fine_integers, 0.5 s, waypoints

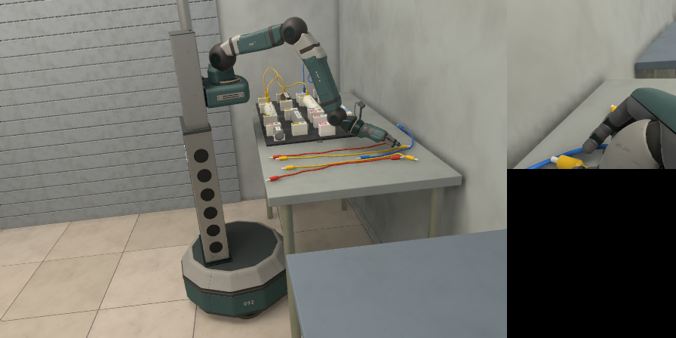R 607 -433 830, 82 1 -57, 3 -100 3, 8, tips 15 30 124, 15 64 125, 7 43 74. Base. Camera -169 -1700 1371, 16 91 -39, 97 -22 -10
60667,-43349,83007,27739,656,14464,825,1513,3043,12439,1524,6419,12529,658,4318,7399,0,0,0

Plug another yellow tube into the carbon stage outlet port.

60987,-43821,81361,27751,576,14479,1323,1510,2705,12444,1527,6660,12532,653,4327,7420,-8,0,1
